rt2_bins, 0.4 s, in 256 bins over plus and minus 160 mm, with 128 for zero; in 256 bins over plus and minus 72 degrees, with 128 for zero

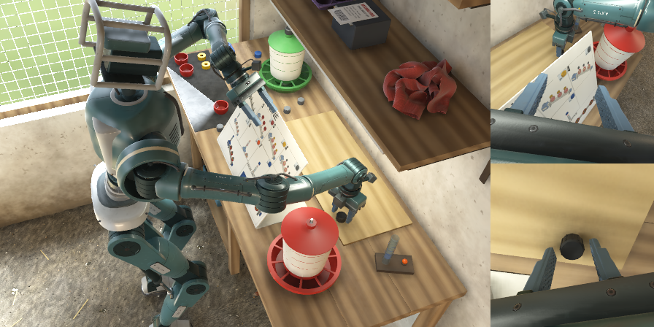R 614 -266 38, -1 0 -100, 46 -89 0, 48. L 407 -53 320, 46 -64 -62, -81 -58 0, 68. Base. Camera 51 -1108 1346, 18 64 -75, 97 -25 2

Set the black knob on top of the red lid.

0 128 128 119 128 128 128 144 128 128 128 128 128 128 98 128 128 128
